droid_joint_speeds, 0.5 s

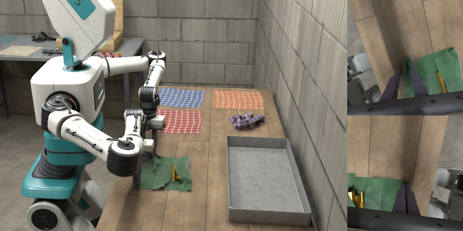R joints 81 43 -93 137 79 -89 10, 285 -139 26, 0 0 -100, -100 10 0, 3. L joints 91 25 -99 122 86 -82 -4, 320 56 36, 0 0 -100, 98 -21 0, 31. Torso joints 329. Base. Camera 432 -1441 876, -1 91 -41, 100 1 0

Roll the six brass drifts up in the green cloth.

[0.00, 0.00, 0.00, 0.00, 0.00, 0.00, 0.00, 0.95, -0.05, -0.01, -0.04, -0.01, -0.07, 0.03, 0.01, 0.76, 0.000, 0.000, 0.000, 0.000]
